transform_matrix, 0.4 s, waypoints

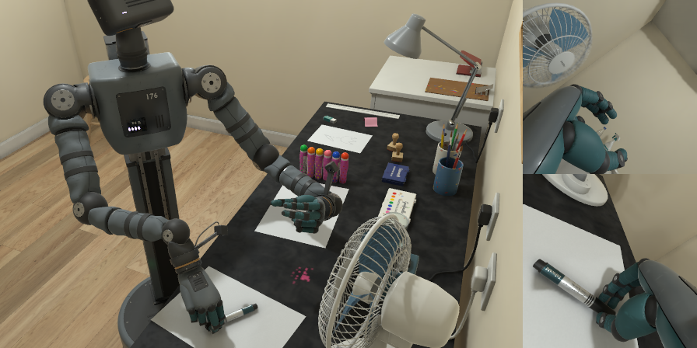R 551 35 19, 8 2 -100, 98 18 9, 12, tips 16 32 125, 24 59 126, 6 57 125, -10 43 56, -22 42 51. L 488 232 247, -3 -95 30, -94 -8 -34, 43, tips 15 -18 125, 24 -76 125, 7 -76 126, -10 -40 66, -21 -39 60. Camera 1246 -88 880, -78 28 -55, 35 94 -2
right matrix: -0.184 0.979 0.085 0.551 0.983 0.183 0.019 0.035 0.003 0.087 -0.996 0.019; gripper: 0.012; thumb: 0.016 0.032 0.125; index: 0.024 0.059 0.126; middle: 0.006 0.057 0.125; ring: -0.010 0.043 0.056; little: -0.022 0.042 0.051
left matrix: -0.353 -0.935 -0.027 0.488 0.293 -0.083 -0.953 0.232 0.889 -0.344 0.303 0.247; gripper: 0.043; thumb: 0.015 -0.018 0.125; index: 0.024 -0.076 0.125; middle: 0.007 -0.076 0.126; ring: -0.010 -0.040 0.066; little: -0.021 -0.039 0.060

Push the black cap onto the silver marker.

right matrix: -0.185 0.978 0.102 0.549 0.983 0.183 0.026 0.034 0.007 0.105 -0.994 0.040; gripper: 0.018; thumb: 0.016 0.027 0.124; index: 0.024 0.064 0.125; middle: 0.008 0.063 0.125; ring: -0.010 0.044 0.056; little: -0.022 0.042 0.050
left matrix: -0.354 -0.935 -0.027 0.488 0.292 -0.083 -0.953 0.232 0.889 -0.345 0.303 0.248; thumb: 0.016 -0.018 0.125; index: 0.024 -0.077 0.125
